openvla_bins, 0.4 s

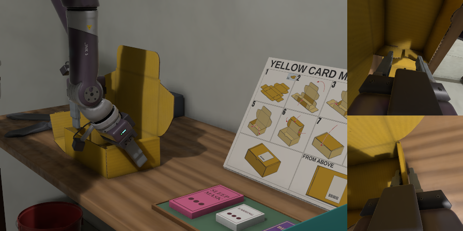R -90 105 1312, 48 71 51, 58 18 -80, 24. L -233 15 1468, 1 96 27, -80 17 -57, 64. Base. Camera 475, -1 -97 -26

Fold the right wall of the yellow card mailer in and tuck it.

128 128 128 128 129 128 51 128 128 128 128 128 128 173 128 128 128
